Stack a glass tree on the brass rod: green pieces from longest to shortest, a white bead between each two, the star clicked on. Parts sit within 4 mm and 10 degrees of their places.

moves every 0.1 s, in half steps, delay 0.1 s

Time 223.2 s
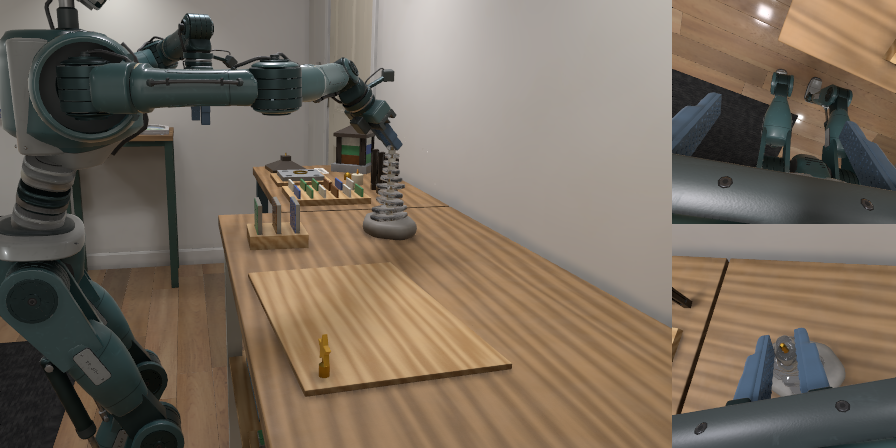C514 R535548610559571539555501417021e476513519 L420539635501600500538500408110e379503696

R500500500500500500510
R500500500500500500509
hold
hold
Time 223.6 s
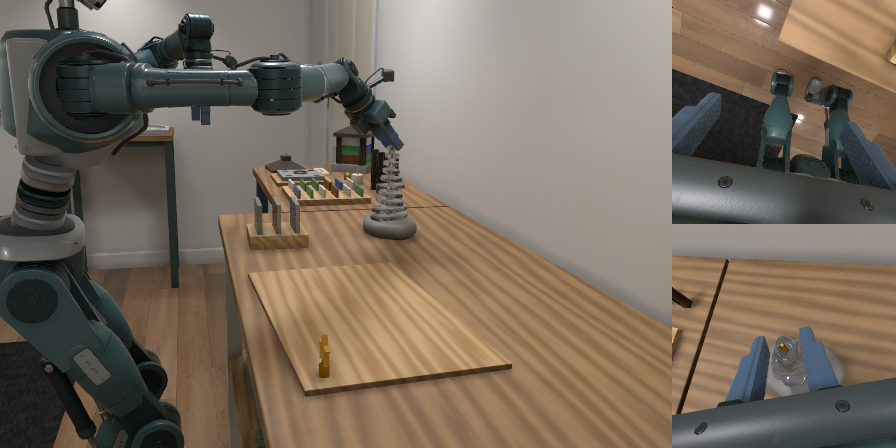C514 R535548610559571539555501417030e476513519 L420539635501600500538500408110e379503696

R497494497
R493486495
R483480484500502500500
R469480468500504500500
R469486442500510500500
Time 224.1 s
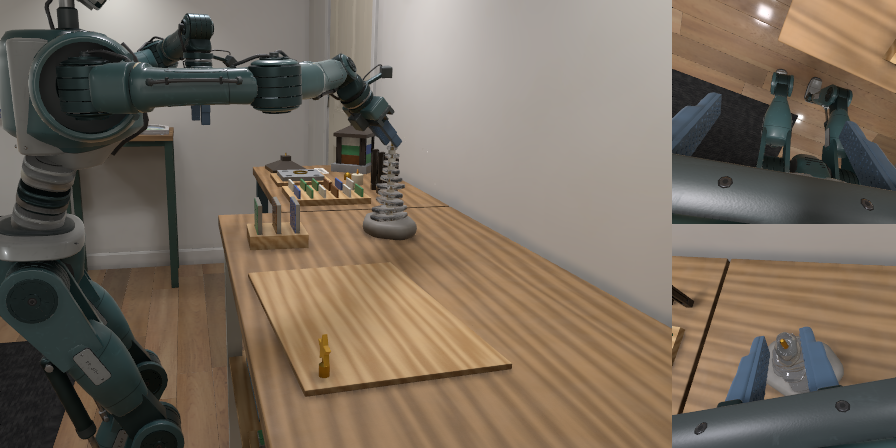C514 R534545609559571539555500416030e476512517 L420539635501600500538500408110e379503696

R483500418500522500500
R497512400500530500500e490494434
R505520390499534502500
R507522384499536502500
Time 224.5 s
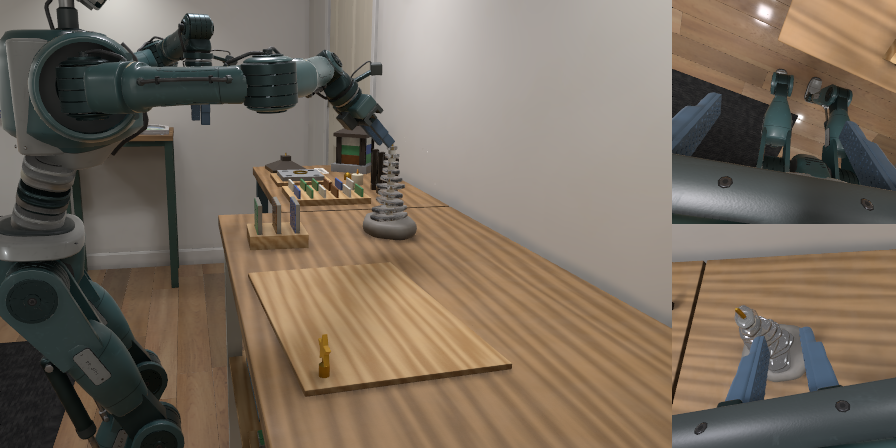C514 R529545593564570530542500409030e474511504 L420539635501600500538500408110e379503696

R507524384500538500500
R505524384498538499500
R502522387497536501500
R499522388499536502500
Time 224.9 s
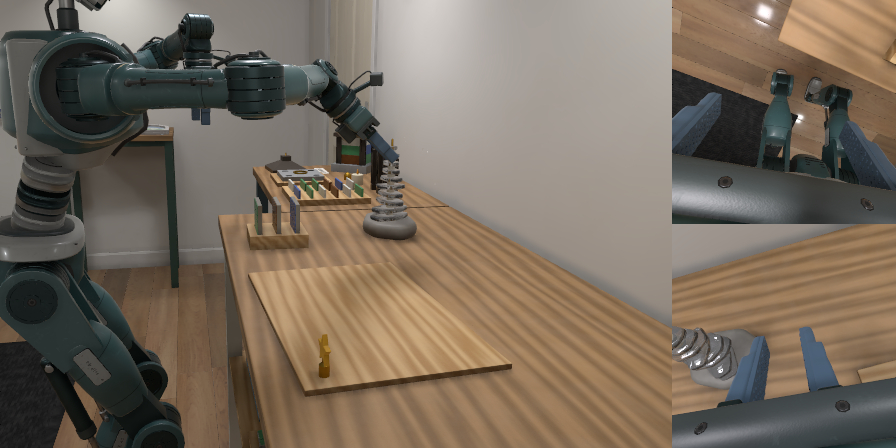C514 R531549568570571512516501401030e470513489 L420539635501600500538500408110e379503696

R498522387500536500500e472502446
R494522386500536500500
R491520389500536500500
R487524387499538502500
